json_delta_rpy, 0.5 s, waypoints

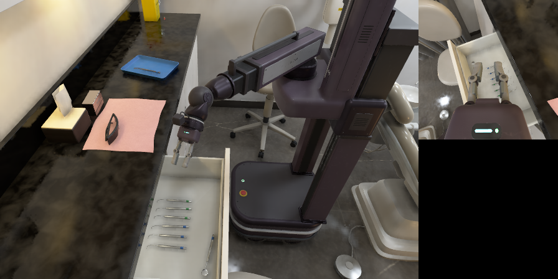R 468 547 350, 24 77 -59, 95 -32 -3, 21. Camera 353 1057 914, 5 -73 -68, -100 -7 0

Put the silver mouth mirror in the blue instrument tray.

{"arm": {"position": {"x": -47.6, "y": 118.4, "z": 3.4}, "rotation": {"roll": 0.4, "pitch": -0.8, "yaw": 15.8}}}
